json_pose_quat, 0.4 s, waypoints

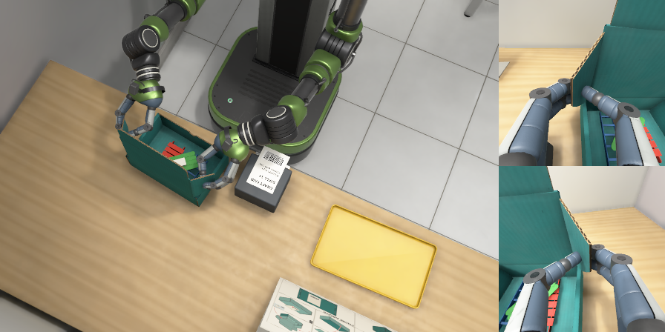R 658 -169 143, 93 -4 -36, -4 -100 1, 0, tips 0 -8 141, 12 4 145, -12 9 144. L 686 75 143, 91 -18 -36, -20 -98 0, 0, tips 0 8 141, 12 -5 144, -12 -10 144. Base. Camera 1026 327 1489, -30 -12 -95, -43 90 2
{"right": {"position": [0.658, -0.169, 0.143], "rotation": [0.014, 0.824, -0.016, 0.566], "gripper": 0.000, "thumb": [0.000, -0.008, 0.141], "index": [0.012, 0.004, 0.145], "middle": [-0.012, 0.009, 0.144]}, "left": {"position": [0.686, 0.075, 0.143], "rotation": [0.055, 0.820, -0.083, 0.563], "gripper": 0.000, "thumb": [0.000, 0.008, 0.141], "index": [0.012, -0.005, 0.144], "middle": [-0.012, -0.010, 0.144]}, "base": [0.000, 0.000, 0.000]}

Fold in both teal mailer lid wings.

{"right": {"position": [0.636, -0.139, 0.126], "rotation": [0.047, 0.785, -0.063, 0.614], "thumb": [0.000, 0.007, 0.133], "index": [0.012, -0.016, 0.134], "middle": [-0.012, -0.003, 0.138]}, "left": {"position": [0.658, 0.052, 0.127], "rotation": [0.028, 0.788, -0.032, 0.614], "gripper": 0.001, "thumb": [0.000, -0.007, 0.133], "index": [0.012, 0.013, 0.135], "middle": [-0.012, 0.003, 0.138]}}
